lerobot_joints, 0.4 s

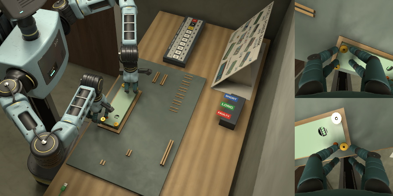R joints 88 44 -91 132 -93 89 20, 327 -104 68, 0 0 -100, -37 -93 0, 25, tips 18 -20 132, 19 21 131, -19 20 131, -19 -20 131. L joints 108 31 -112 110 -79 74 -4, 419 82 66, 0 1 -100, 20 -98 -1, 25, tips 19 21 131, 19 -21 131, -19 -20 131, -19 20 131. Torso joints 634. Base. Camera 716 -782 1199, -15 58 -80, 97 25 0
{"right_j1.pos": 88.2, "right_j2.pos": 43.9, "right_j3.pos": -91.1, "right_j4.pos": 132.2, "right_j5.pos": -92.8, "right_j6.pos": 89.3, "right_j7.pos": 20.0, "right_grip.pos": 23, "right_thumb_x.pos": 18.5, "right_thumb_y.pos": -20.5, "right_thumb_z.pos": 131.5, "right_index_x.pos": 18.6, "right_index_y.pos": 20.9, "right_index_z.pos": 131.3, "right_middle_x.pos": -18.6, "right_middle_y.pos": 20.1, "right_middle_z.pos": 131.3, "right_ring_x.pos": -18.6, "right_ring_y.pos": -20.1, "right_ring_z.pos": 131.2, "left_j1.pos": 108.3, "left_j2.pos": 30.8, "left_j3.pos": -112.3, "left_j4.pos": 109.6, "left_j5.pos": -79.3, "left_j6.pos": 73.5, "left_j7.pos": -4.4, "left_grip.pos": 22, "left_thumb_x.pos": 18.7, "left_thumb_y.pos": 20.5, "left_thumb_z.pos": 130.7, "left_index_x.pos": 18.6, "left_index_y.pos": -20.6, "left_index_z.pos": 131.4, "left_middle_x.pos": -18.6, "left_middle_y.pos": -20.2, "left_middle_z.pos": 131.1, "left_ring_x.pos": -18.6, "left_ring_y.pos": 20.4, "left_ring_z.pos": 131.1, "t1.pos": 634.2, "forward.pos": 0.0, "left.pos": 0.0, "turn_left.pos": 0.0}

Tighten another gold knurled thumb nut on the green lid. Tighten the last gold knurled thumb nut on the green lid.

{"right_j1.pos": 89.2, "right_j2.pos": 48.5, "right_j3.pos": -92.1, "right_j4.pos": 133.6, "right_j5.pos": -92.5, "right_j6.pos": 88.4, "right_j7.pos": -42.9, "right_grip.pos": 22, "right_thumb_x.pos": 18.5, "right_thumb_y.pos": -21.1, "right_thumb_z.pos": 131.6, "right_index_x.pos": 18.6, "right_index_y.pos": 20.7, "right_index_z.pos": 131.2, "right_middle_x.pos": -18.6, "right_middle_y.pos": 20.4, "right_middle_z.pos": 131.3, "right_ring_x.pos": -18.6, "right_ring_y.pos": -20.4, "right_ring_z.pos": 131.2, "left_j1.pos": 110.6, "left_j2.pos": 26.2, "left_j3.pos": -115.1, "left_j4.pos": 105.3, "left_j5.pos": -76.0, "left_j6.pos": 70.8, "left_j7.pos": 54.5, "left_grip.pos": 22, "left_thumb_x.pos": 18.7, "left_thumb_y.pos": 20.3, "left_thumb_z.pos": 130.2, "left_index_x.pos": 18.6, "left_index_y.pos": -20.5, "left_index_z.pos": 131.5, "left_middle_x.pos": -18.6, "left_middle_y.pos": -20.5, "left_middle_z.pos": 130.4, "left_ring_x.pos": -18.6, "left_ring_y.pos": 19.9, "left_ring_z.pos": 130.5, "t1.pos": 634.4, "forward.pos": 0.0, "left.pos": 0.0, "turn_left.pos": 0.0}
